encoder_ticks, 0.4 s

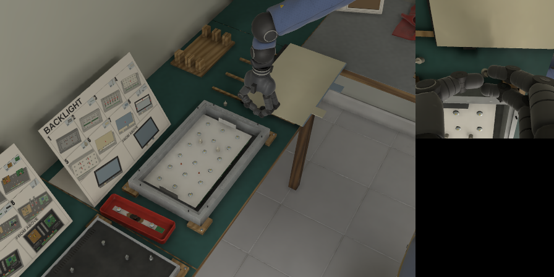R joints 99 46 -125 94 -61 4 -41, 785 -388 51, 0 0 -100, -100 2 0, 0, tips 0 -13 158, 15 13 162, -15 4 157. Torso joints 749. Base. Camera 235 790 1304, 37 -57 -74, -84 -54 0
3173,2566,626,3113,1352,2093,1577,0,0,-13,158,15,13,162,-15,4,157,749,0,0,2048

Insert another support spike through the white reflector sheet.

3163,2511,680,3124,1308,2091,1889,0,0,-8,155,15,3,156,-15,5,157,747,0,0,2048
